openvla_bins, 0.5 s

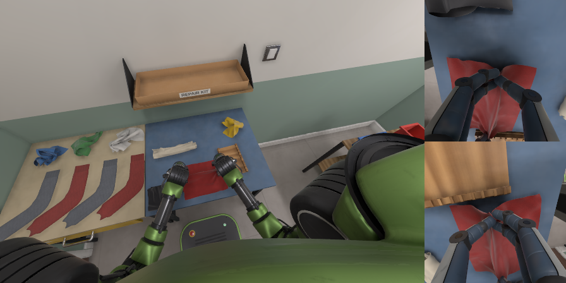R 43 170 883, 1 54 84, 21 82 -53, 0, tips 0 -8 145, 12 3 147, -12 1 147. L -160 208 859, 0 54 84, -28 -81 52, 0, tips 0 7 144, 12 -1 146, -12 -2 147. Base. Camera 1669, 0 -53 -85

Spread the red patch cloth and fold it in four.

126 118 113 132 126 129 0 128 128 128 128 128 128 128 128 128 127 118 113 133 127 129 0 128 128 128 128 128 128 128 128 128 128 128 128
